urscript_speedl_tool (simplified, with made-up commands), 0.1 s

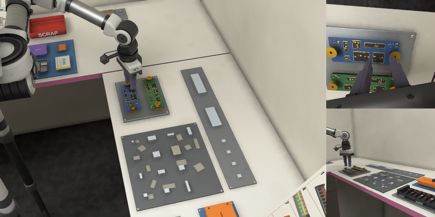R -125 963 1042, 0 100 0, -51 0 86, 33. Base. Camera 1018, 0 73 69, 100 0 0

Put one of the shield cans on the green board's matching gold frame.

speedl(in_tool([0.043, -0.200, -0.002, -0.01, 0.00, -1.58]), a=5)
rq_move(189)
set_base([0.000, 0.000, 0.00])
